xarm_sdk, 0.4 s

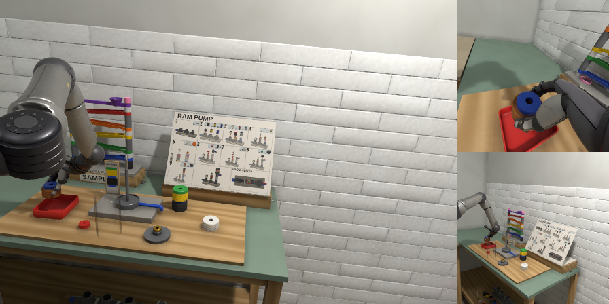R 524 -120 102, -15 55 -82, 96 26 0, 50, tips 13 7 105, 20 70 106, 6 70 105, -8 36 47. Base. Camera -521 -266 611, 85 -40 -34, -40 -91 9
arm.set_servo_cartesian([524.1, -119.6, 101.5, -179.7, -35.1, 105.1])
arm.set_gripper_position(529)
arm.move_thumb(12.5, 7.5, 104.8)
arm.move_index(19.8, 70.2, 105.5)
arm.move_middle(5.6, 70.2, 105.3)
arm.move_ring(-8.3, 35.8, 47.2)
base.move(0.0, 0.0, 0.0)

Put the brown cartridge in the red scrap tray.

arm.set_servo_cartesian([522.5, -123.5, 84.5, -179.9, -34.9, 104.8])
arm.set_gripper_position(376)
arm.move_thumb(13.3, 20.5, 103.8)
arm.move_index(19.7, 63.4, 104.7)
arm.move_middle(5.5, 62.2, 104.1)
arm.move_ring(-8.3, 35.8, 47.1)
